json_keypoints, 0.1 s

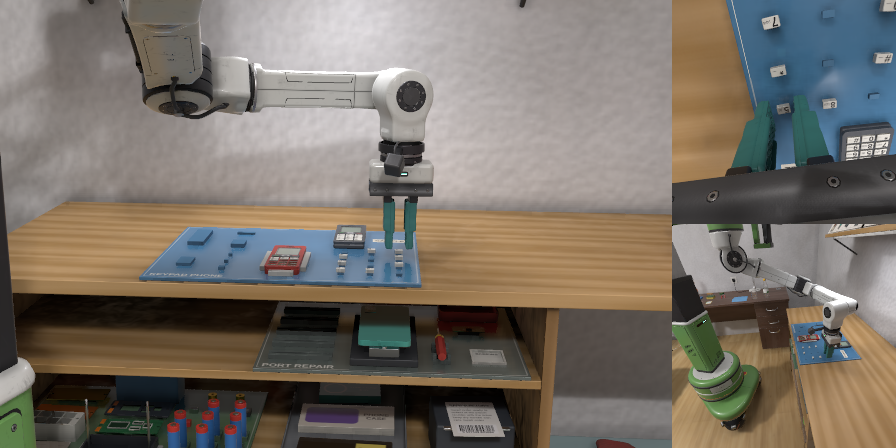R 788 -118 32, 0 0 -100, -34 94 0, 20. Base. Camera -453 -466 366, 91 33 -23, 34 -94 1
{"arm": {"points": [788.3, -118.4, 152.1, 794.6, -137.0, 32.0, 781.0, -99.5, 32.1]}, "base": [0.0, 0.0, 0.000]}

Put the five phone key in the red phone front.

{"arm": {"points": [788.6, -118.5, 145.7, 795.6, -137.3, 25.7, 782.1, -99.8, 25.6]}}
